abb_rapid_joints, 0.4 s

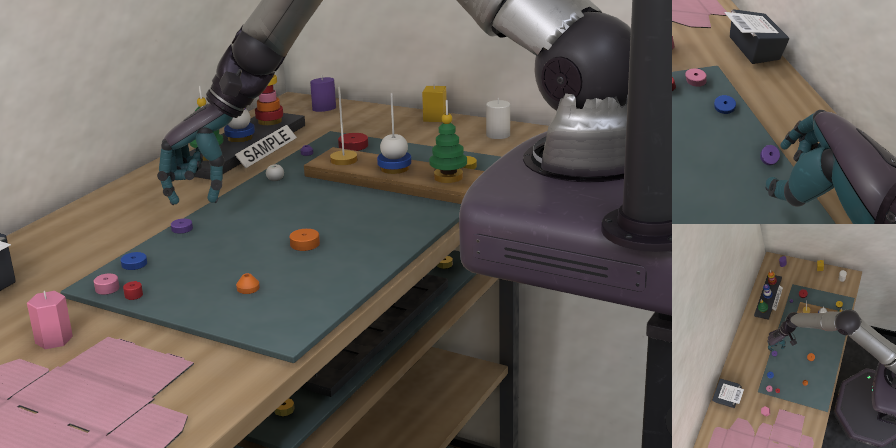R joints 11 58 -2 76 59 38 -84, 669 -17 902, -10 16 -98, 87 49 -1, 26, tips 15 18 125, 15 75 126, 6 43 74, -10 40 66, -21 39 60. Torso joints 747. Base. Camera -330 1080 1504, 51 -75 -41, -84 -54 -7
MoveAbsJ [11.4,57.9,-1.7,76.4,59.4,37.5,-83.8], vmax, fine, tool0;
g_MoveTo 26.2;
Set_thumb [15.3,18.0,124.5];
Set_index [15.4,75.1,125.7];
Set_middle [6.4,43.3,74.2];
Set_ring [-9.8,40.3,65.9];
Set_little [-21.4,38.9,59.7];
Set_torso [747.3];
Set_base [0.0,0.0,0.0];

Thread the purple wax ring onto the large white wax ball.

MoveAbsJ [9.9,60.2,-1.1,74.6,60.4,35.5,-84.2], vmax, fine, tool0;
Set_thumb [15.5,17.9,124.5];
Set_index [15.2,75.7,124.8];
Set_middle [6.4,43.3,74.1];
Set_ring [-9.6,40.4,66.6];
Set_little [-21.1,38.9,60.4];
Set_base [-0.1,0.0,0.0];
